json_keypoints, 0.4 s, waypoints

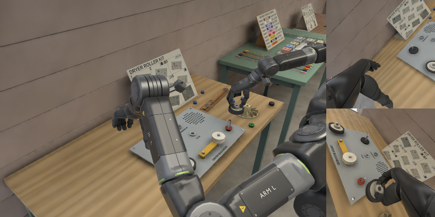R 408 -237 136, 0 0 -100, 85 52 0, 19, tips 15 30 124, 23 64 125, 6 65 125, -10 42 56, -22 42 51. L 438 379 305, 0 0 -100, -97 25 0, 96, tips 15 12 123, 21 -106 124, 4 -106 125, -13 -107 122, -28 -104 102. Base. Camera -23 797 774, 56 -65 -52, -76 -65 -1
{"right": {"points": [407.7, -236.3, 255.7, 391.1, -246.8, 135.7, 424.6, -226.4, 135.7], "thumb": [15.5, 30.0, 124.3], "index": [23.5, 63.9, 125.3], "middle": [6.3, 64.6, 125.2], "ring": [-10.4, 41.9, 56.2], "little": [-21.8, 41.7, 51.1]}, "left": {"points": [437.8, 379.5, 424.9, 381.4, 393.4, 304.9, 493.8, 364.7, 304.8], "thumb": [15.1, 12.0, 123.1], "index": [21.1, -105.7, 124.2], "middle": [4.0, -106.2, 125.3], "ring": [-12.5, -106.9, 121.5], "little": [-28.1, -104.4, 102.2]}, "base": [0.0, 0.0, 0.000]}

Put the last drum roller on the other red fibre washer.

{"right": {"points": [406.3, -177.9, 245.8, 396.2, -184.0, 125.7, 416.9, -170.0, 125.9], "thumb": [16.7, 46.4, 119.1], "index": [23.0, 57.1, 123.7], "middle": [5.9, 56.1, 122.1], "ring": [-9.6, 40.7, 57.8], "little": [-21.1, 40.7, 51.8]}, "left": {"points": [438.1, 380.2, 424.3, 382.0, 393.9, 304.2, 494.4, 365.5, 304.5]}, "base": [-0.1, 0.5, -0.001]}
